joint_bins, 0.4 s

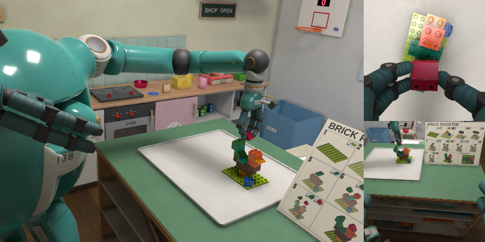R joints 31 62 50 128 -63 94 -94, 338 -285 413, 48 75 -46, 85 -53 2, 126, tips 0 -75 146, 12 74 147, -12 74 147. L joints 70 68 -39 85 -100 101 -86, 536 367 162, 2 0 -100, -42 -91 -1, 25, tips 0 22 144, 12 -21 146, -12 -20 146. Torso joints 454. Base. Camera 614 -641 591, -27 89 -38, 95 31 6

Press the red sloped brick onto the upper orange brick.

128 128 128 128 128 128 128 255 128 128 128 128 128 128 128 128 128 140 109 117 104 120 123 76 22 128 128 128 128 128 128 128 128 128 128 128 128 128
